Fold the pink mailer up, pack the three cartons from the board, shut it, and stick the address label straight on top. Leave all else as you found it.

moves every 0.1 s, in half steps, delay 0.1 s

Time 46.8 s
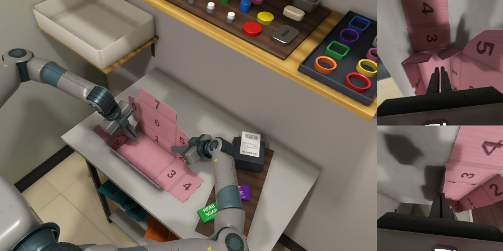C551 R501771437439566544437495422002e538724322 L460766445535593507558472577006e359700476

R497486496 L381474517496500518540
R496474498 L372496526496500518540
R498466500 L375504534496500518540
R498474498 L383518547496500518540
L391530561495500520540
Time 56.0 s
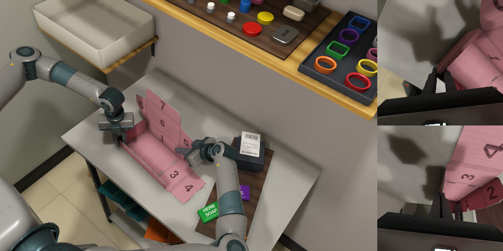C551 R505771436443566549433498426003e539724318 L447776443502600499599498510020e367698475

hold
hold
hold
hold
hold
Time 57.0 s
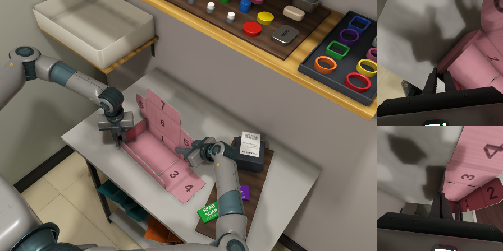C551 R505771436443566549433498426003e539724318 L447776443502600499599498511019e367698475

L488516496498512544500
L486518496495510552500
L484520496496508562500
L484520496495506568500
L485518494496506566500
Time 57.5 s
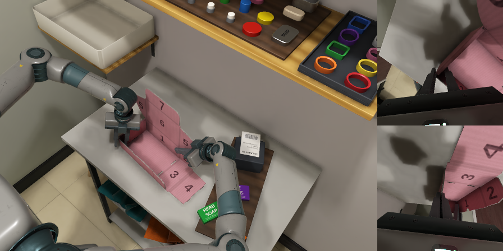C551 R505771436444567549433498426003e539724318 L446777444481598497598520509028e378697472

L487518492493506554500
hold
hold
hold
hold
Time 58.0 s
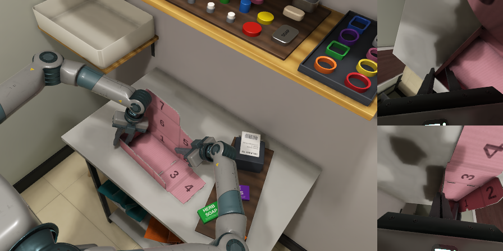C551 R505771436444567549433498425003e539724319 L445777444464593495593536508034e389697468

L496520499502518514540
L503518506507530507540
L510510517512540498536
L520496521512542485500
L521498523512540481500
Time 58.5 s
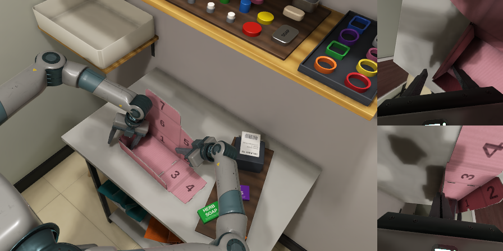C551 R505771436443566548434498425003e539724319 L446779445465594505593535494083e391697468

L521496523513540479500
L519492523513538477500
R497506496498498498540 L519490523511538477500
R498504500498498498540 L519490525511538475500
R502494502498498498540 L519492523511538475500
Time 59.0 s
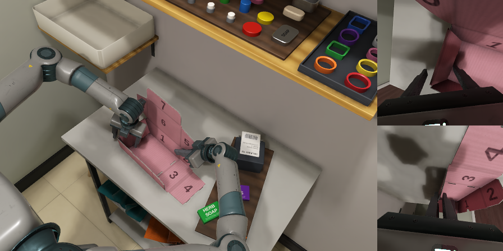C551 R505772436442566548434498425030e539724318 L451778450484596521592522469085e387694470

R522466487500498498518 L517494522511538475500
R543440463 L517494522511538475490
R562422443 L517494522511540477466
R566416438 L520494521513540475500
R569414436 L520496521513538475500
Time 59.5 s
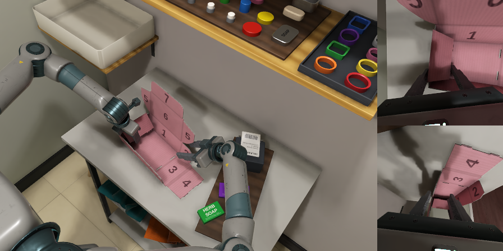C551 R513763430443566548435499424061e541720314 L455777455509595530582510444070e377692473

R566422442498500498460 L517498522511534477490
R559462461494500485460 L508504519510522487490
R550506488490502470460 L503502510507512495490
R536538521487502460480 L499502504504504501490
R526544548486502454500 L495502507502498502490
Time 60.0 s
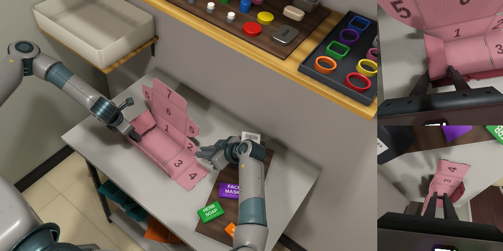C551 R526754422450574546435503424006e545711307 L458776459528591531570503429058e366693475

R518542563486502454500 L490502529502488502490
R517540571486504452500 L483502550502478502500e500494500
R517540571488504452500 L483506550502478502500
R515536569488504454500 L488508533504484502500
R510524546492504469500 L493510511504492502500
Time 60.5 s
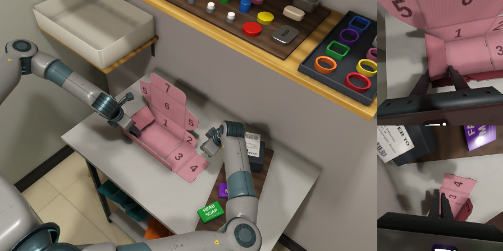C551 R531763435479590538437517425005e543706323 L457776465525591533576502435057e364692476

R505512523496502483500
hold
hold
hold
R498498500
hold
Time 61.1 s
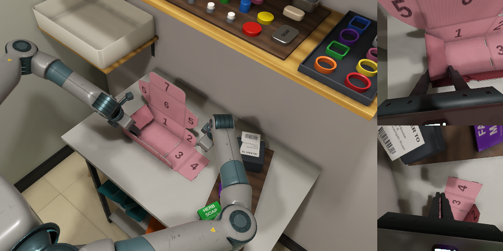C551 R532766440489593536438522425005e541704330 L457776465525591533577503436057e365692476

R496498501
hold
R496498501
hold
hold
R479496520504498515540
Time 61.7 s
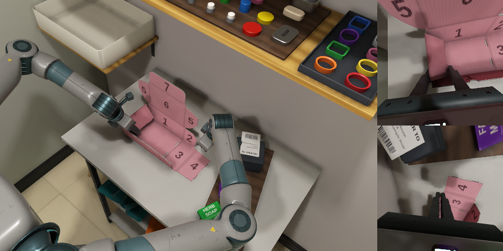C551 R532766440489593536438522425005e541704331 L456776466525591534577503436056e365692476

R463494538508496529540
R449494552511496542540 L498506504502498502490
R444494555512496544517
R443498553514496546500
R443502553514494544500
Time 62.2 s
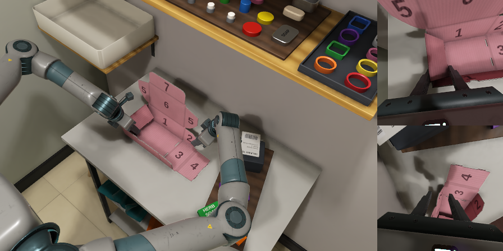C551 R525765447470587540436513424055e538709336 L456776466525591534577503436055e365692476

R443514549514494544500
R442522547513496542500
R442528543510498532500 L498506502
R446530539
R462520525 L496506501503496504490
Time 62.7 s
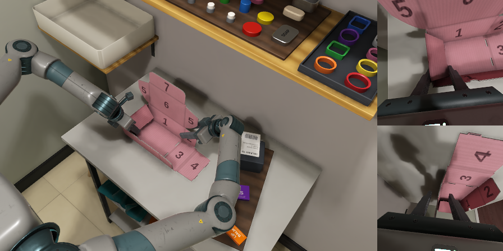C551 R512768458443569546437499422055e530720345 L456776466525591533577502436052e364692476

R480510512500500500460 L496508501505498505490
R490502499500500498460 L498508500505498505490
R493500491500500498460 L498508500505498505490
R493498489 L498508500503498504490
R489504491
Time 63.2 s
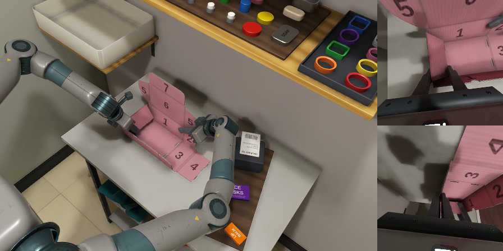C551 R508770462442567546437499423006e528722347 L456776466525591533577502436049e364692476

R489512493
R489516494
L500506502503498504490
L500508500505498505490
R489514494 L502508500505498505490
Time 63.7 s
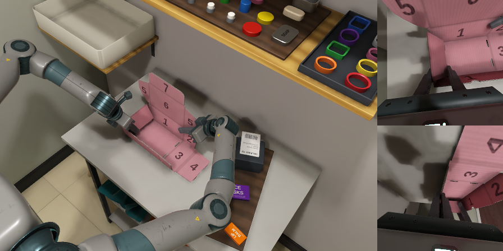C551 R508770461442567546436497423005e528722347 L456776466526591532577500436045e363693476

L502508500507498505490
L502508500507498505490
hold
hold
L502506498505496505500
